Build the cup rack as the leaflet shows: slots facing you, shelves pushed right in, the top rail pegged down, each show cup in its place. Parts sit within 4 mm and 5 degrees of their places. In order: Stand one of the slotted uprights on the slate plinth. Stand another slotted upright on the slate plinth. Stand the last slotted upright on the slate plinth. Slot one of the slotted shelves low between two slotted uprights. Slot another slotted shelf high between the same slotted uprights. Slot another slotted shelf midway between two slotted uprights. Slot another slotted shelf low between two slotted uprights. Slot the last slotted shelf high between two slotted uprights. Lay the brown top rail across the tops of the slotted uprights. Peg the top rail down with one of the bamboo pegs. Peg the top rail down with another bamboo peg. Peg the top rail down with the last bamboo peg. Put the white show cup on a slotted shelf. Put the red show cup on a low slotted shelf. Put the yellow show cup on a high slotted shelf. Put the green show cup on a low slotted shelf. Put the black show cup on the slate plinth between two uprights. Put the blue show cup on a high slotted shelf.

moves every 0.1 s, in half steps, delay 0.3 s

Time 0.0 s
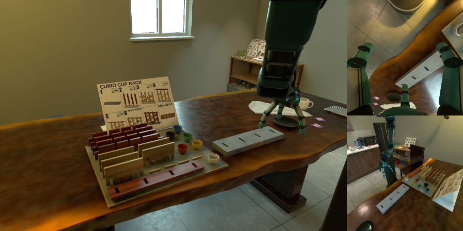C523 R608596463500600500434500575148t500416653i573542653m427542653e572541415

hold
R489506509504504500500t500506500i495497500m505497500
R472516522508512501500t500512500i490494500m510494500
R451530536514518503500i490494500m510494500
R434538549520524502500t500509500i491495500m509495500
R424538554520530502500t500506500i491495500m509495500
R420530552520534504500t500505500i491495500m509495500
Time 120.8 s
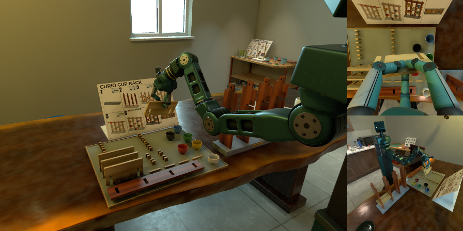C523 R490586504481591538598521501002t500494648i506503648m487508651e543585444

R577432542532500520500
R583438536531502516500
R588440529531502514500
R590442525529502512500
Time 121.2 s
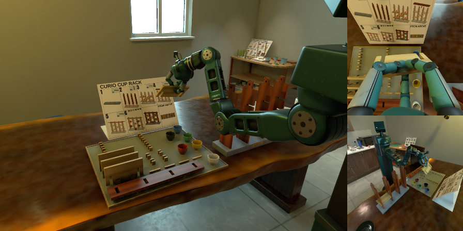C523 R506571515467575557593535508002t500494648i506503648m487508651e555588449

R594444523529502510500
R598448517529502508500
R601454508529504506500
R603458504528504504500
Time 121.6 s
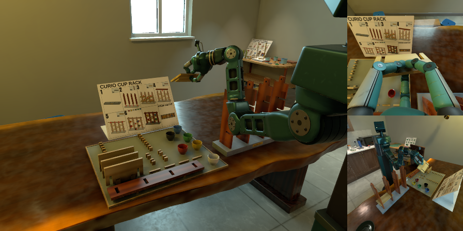C523 R525557521462557573590540515002t500494648i506503648m487508651e569590452

R602460500528504502500
R606466496526506502500
R608470492526506500500
R607476486524506498500
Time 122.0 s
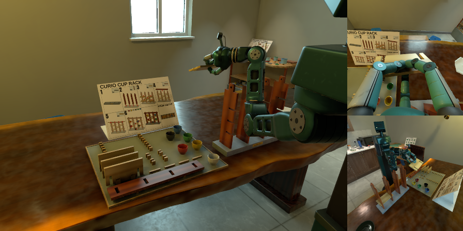C523 R547547522463539584589539522002t500494648i506503648m487508651e585593452

R607482482522506498500
R609486480520508498500
R609490478520508497500
R608496474518508495500
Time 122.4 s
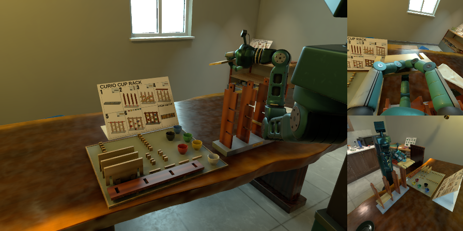C523 R570542519467523591591535524002t500494648i506503648m487508651e601596449

R608504470516508497500
R606512468514508497500
R606518466512506497500
R604528466508506497500
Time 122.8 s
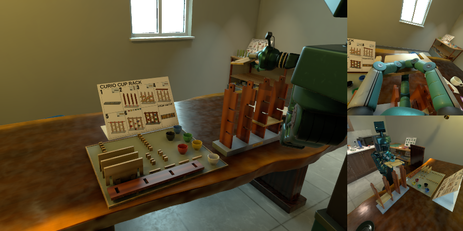C523 R594541514473511595593529523002t500494648i506503648m487508651e616601441

R600536468506506500500
R594546471504506504500
R590558471502504506500
R582570474501502508500
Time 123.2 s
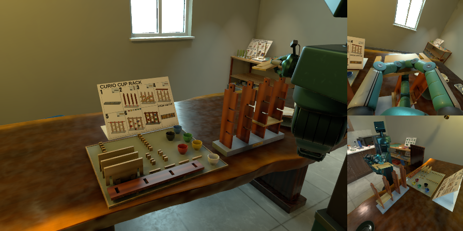C523 R616546506477505597594526521002t500494648i506503648m487508651e627606430

R573580478499500508500
R555590486497498512500
R540602493495496514500
R524608498493494517500
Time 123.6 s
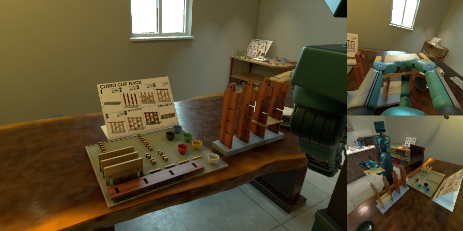C523 R634560501478503598593531520002t500494648i506503648m487508651e630613418

R514604501493492517500
R507586508493494515500
R499562516495496510500
R490536525
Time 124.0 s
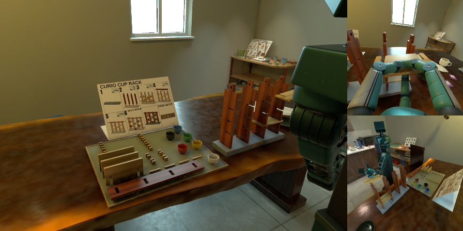C523 R641583500473503596588543523002t500494648i506503648m487508651e627620411

R484514529
R489502519498500500500
R496498506
R500498500
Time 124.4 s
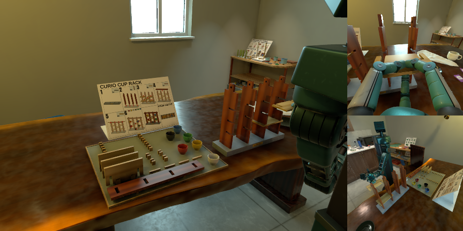C523 R639592504471504596585547524002t500494648i506503648m487508651e625621412

hold
hold
hold
hold
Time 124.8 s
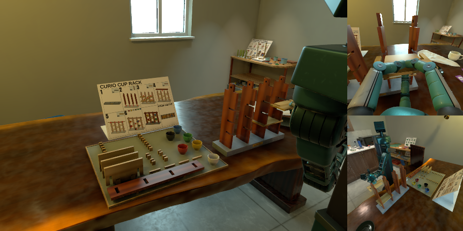C523 R639592505471505596585548523002t500494648i506503648m487508651e624620412

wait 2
R498500502
R496500504502500500500
R495500508
R493500509502500502500
R493500509
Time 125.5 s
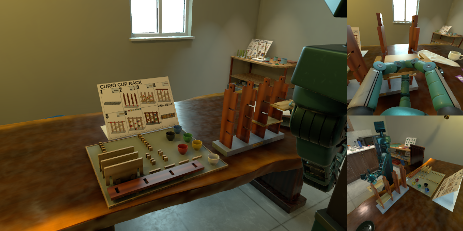C523 R638592506471504596585547523002t500494648i506503648m487508651e624620413

R493500509
R495500510
R495500510
R495500510
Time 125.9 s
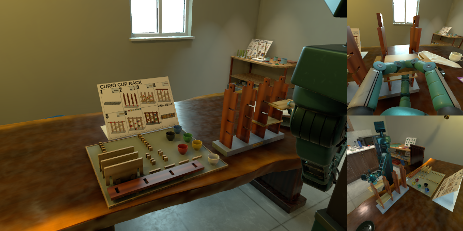C523 R637592508471503596585548524002t500494648i506503648m487508651e623621413

R495498508
R495498508
R493500509
R495500510
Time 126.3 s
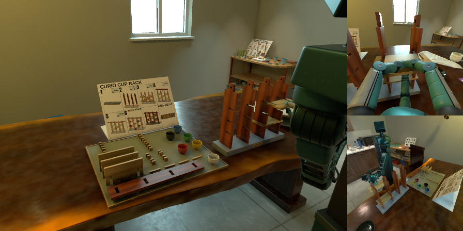C523 R636592510471503596585548524002t500494648i506503648m487508651e623620415

R495500510
R495498510
R495500508
R495500508
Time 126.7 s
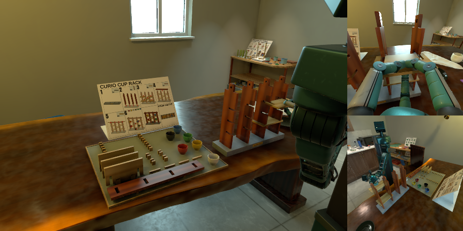C523 R635592512471503596585548524002t500494648i506503648m487508651e623620416

R495500508
R495500510
R495500510
R493500509
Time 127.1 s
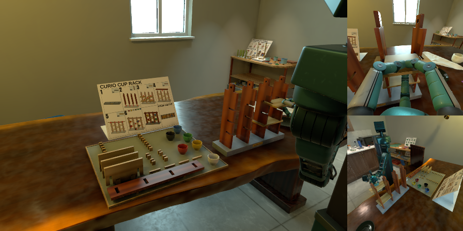C523 R634592514471503596585548524002t500494648i506503648m487508651e622619417

R493498509
R495498510
R495500510
R495500508
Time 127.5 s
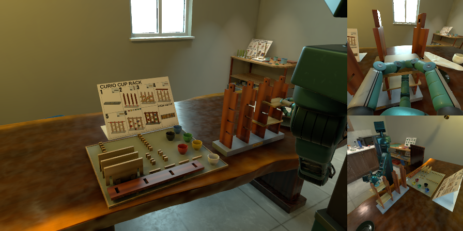C523 R632592516471503596585548524002t500494648i506503648m487508651e622619418

R495498508
R495498510
R495500510
R495500508
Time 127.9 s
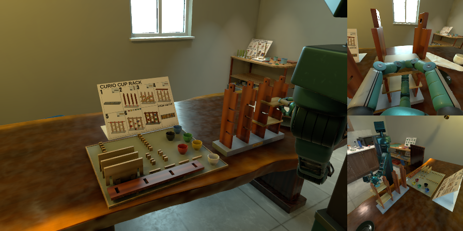C523 R631592518471503596585548524002t500494648i506503648m487508651e622618419

R493500509
R493500509
R495500510
R495500510
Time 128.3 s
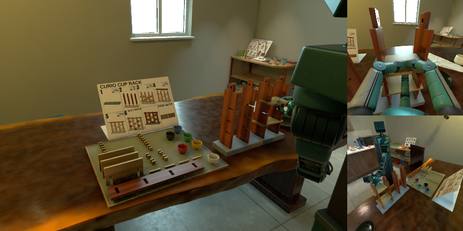C523 R630592521471503596585548524002t500494648i506503648m487508651e621617420

R495500510
R495500508
R495500508
R495500510
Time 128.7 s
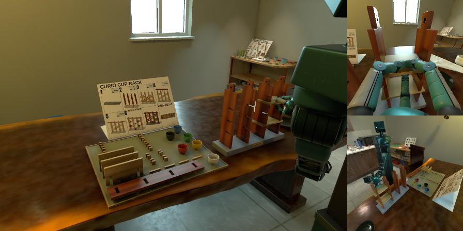C523 R629592523471503596585548524002t500494648i506503648m487508651e621617422

R493500511
R493500511
R495500510
R496500506
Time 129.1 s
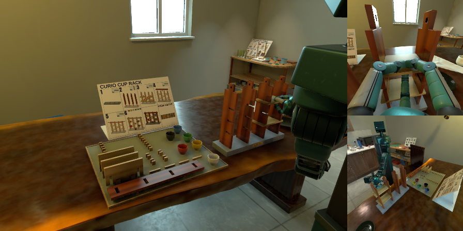C523 R628592525471503596585548524002t500494648i506503648m487508651e621616423

R498500502
hold
hold
hold
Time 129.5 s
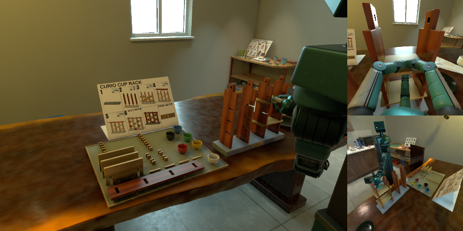C523 R627592526471503596585548524002t500494648i506503648m487508651e620616424

hold
Rt500517488i476486479m532482474
Rt500503496i491495492m517490488
Rt500487503i509505502m499501499
Rt500481504i516509504m491505501
Rt500480505i518510505m490506502
Rt500486503i514508504m491505502
Rt500495501i505503501m496502501
Rt500501500m499500500
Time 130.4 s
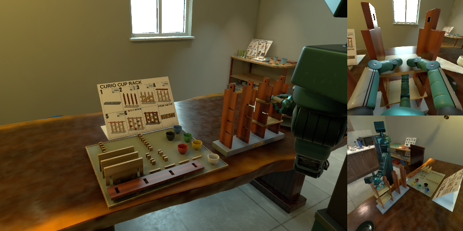C523 R627592526471503596585548524027t500477652i518510651m481511652e620616424

R505500490i499500500m501499500
R516500471t500503500
R525500454
R528498444t500501500
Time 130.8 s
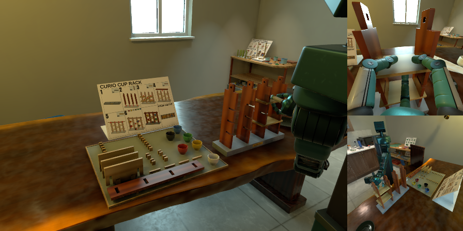C523 R627592526471503596585548524036t500473652i523513652m477513653e620616423

R511498437496498500500i499499500m501499500
R483500431490496499500t500507498i491495497m509495497
R456502425486494499500t500502500i498499500m502499500
R436502423482492499500t500506498i493496497m507496497
